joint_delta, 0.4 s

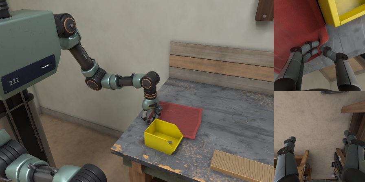R joints 25 0 83 0 -108 -90, 544 -238 828, 0 0 -100, 0 100 0, 126, tips 0 -75 146, 12 74 147, -12 74 147. L joints 6 20 100 20 -105 61, 447 339 798, 0 0 -100, -53 -85 0, 0, tips 0 8 145, 12 -9 146, -12 -8 146. Torso joints 725. Camera 800 -453 1478, -41 76 -50, 89 45 -4

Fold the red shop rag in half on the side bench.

L542541502546457516500t500477487i500517492m500518492
